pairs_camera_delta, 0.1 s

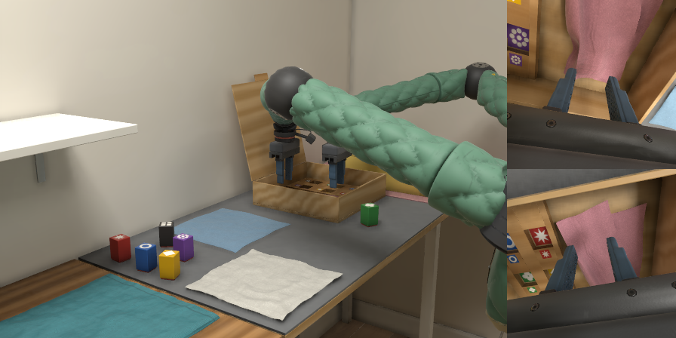R 252 39 1757, 2 97 25, -55 22 -80, 40. L 98 28 1841, 1 97 25, -56 21 -80, 40. Base. Camera 564, -1 -97 -25

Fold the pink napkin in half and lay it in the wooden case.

R: position x=-10 y=-7 z=-6 rotation rx=-0.1 ry=-1.0 rz=-0.3 | L: position x=-6 y=-3 z=-12 rotation rx=-0.1 ry=-1.4 rz=-0.4 | base forward=+0 left=+0 turn_left=+0.0
